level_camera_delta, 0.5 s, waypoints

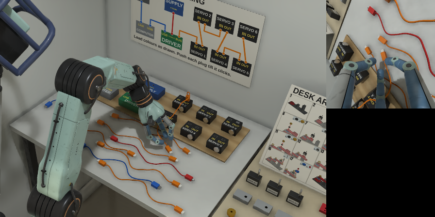R 66 1103 1168, 49 84 -23, -77 55 34, 24, tips 0 -20 147, 18 10 146, -17 10 146. Base. Camera 1152, 3 64 77, 100 -5 0

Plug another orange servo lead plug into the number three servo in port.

R497502505478555472501i500500500m500500500
